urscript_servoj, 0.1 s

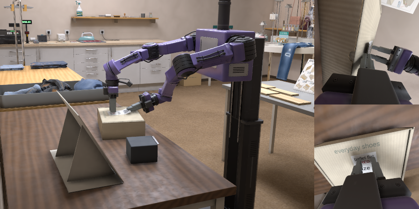R joints 80 11 87 52 -66 -95 76, 619 -75 907, 0 0 -100, -10 -99 0, 30. L joints 79 -5 54 87 -25 108 2, 532 -68 901, 95 4 -31, 31 1 95, 0. Torso joints 817. Base. Camera 1004 1721 1379, -32 -92 -24, -95 32 2
servoj([1.3893, 0.1900, 1.5130, 0.9048, -1.1496, -1.6653, 1.3307]) # right
rq_move(172) # right
servoj([1.3766, -0.0866, 0.9484, 1.5157, -0.4287, 1.8803, 0.0312]) # left
rq_move(254) # left
set_torso([0.817])
set_base([0.000, 0.000, 0.0000])

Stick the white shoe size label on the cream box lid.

servoj([1.3643, 0.1731, 1.4992, 0.8689, -1.1721, -1.6213, 1.2968]) # right
servoj([1.3745, -0.0864, 0.9494, 1.5118, -0.4275, 1.8758, 0.0316]) # left
rq_move(216) # left
